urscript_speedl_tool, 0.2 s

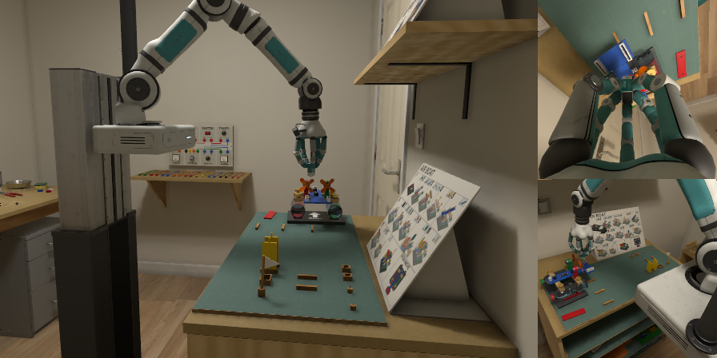R 150 148 1342, 5 100 5, -2 -5 100, 26, tips 0 -24 147, 23 -8 147, 10 10 150, -15 20 147, -13 -6 150. Base. Camera 1245, 0 15 99, 100 -1 0

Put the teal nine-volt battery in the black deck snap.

speedl(in_tool([-0.093, 0.247, 0.054, -0.04, 0.10, -1.38]), a=5)
rq_move(237)
set_thumb([0.000, 0.000, 0.000])
set_index([0.000, 0.000, 0.000])
set_middle([0.000, 0.000, 0.000])
set_ring([0.000, 0.000, 0.000])
set_little([0.000, 0.000, 0.000])
set_base([0.000, 0.000, 0.00])
